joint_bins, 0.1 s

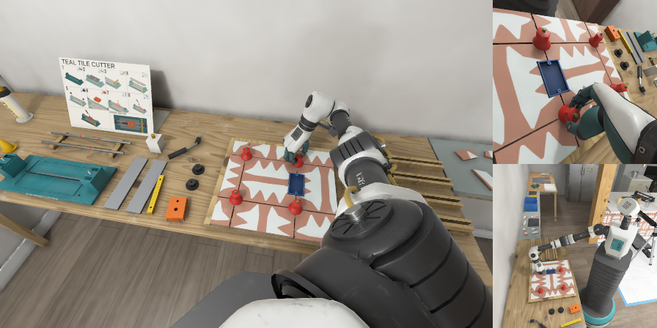R joints 31 52 28 -119 89 55, 367 -582 50, -8 -27 -96, 21 94 -28, 25, tips 14 27 124, 24 66 125, 6 67 125, -10 43 56, -22 41 51. Torso joints 441. Base. Head -40 50. Camera 51 -56 707, 49 -41 -77, -64 -77 0

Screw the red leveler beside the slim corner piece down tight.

112 132 143 143 112 171 26 128 128 128 128 128 128 128 128 128 128 128 128 128 128 128 128 128 128 128 128 128
